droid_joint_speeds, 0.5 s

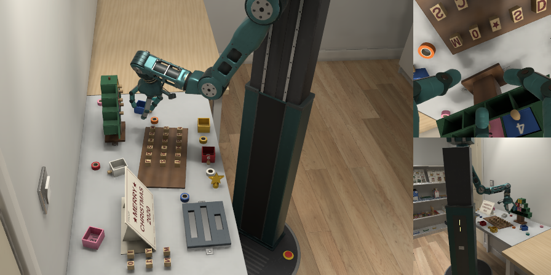R joints 76 19 82 -30 -106 -61, 146 -431 143, 15 -24 -96, 94 -28 22, 60, tips 0 -38 153, 34 19 153, -33 19 153. Torso joints 823. Base. Camera 1218 556 1228, -64 -41 -64, -57 82 4

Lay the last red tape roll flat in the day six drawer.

[-0.58, -0.07, 0.29, -0.18, -0.16, -0.08, 0.66, 0.000, 0.009, 0.000, -0.007, -0.004, 0.000, 0.007, -0.002, 0.000, 0.000, 0.000, 0.000, 0.000]
